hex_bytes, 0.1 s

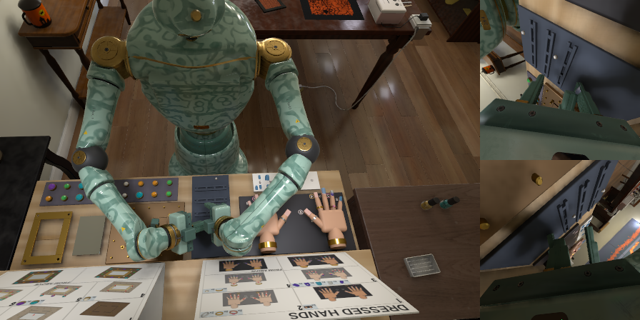R -60 856 227, 72 56 42, -7 -54 84, 0. L -55 859 254, -41 77 48, 7 56 -83, 60. Base. Camera 1682, 5 88 47, 100 -5 0

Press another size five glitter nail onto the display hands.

8007FF80A800800800FFF80080080080080080074C800800800
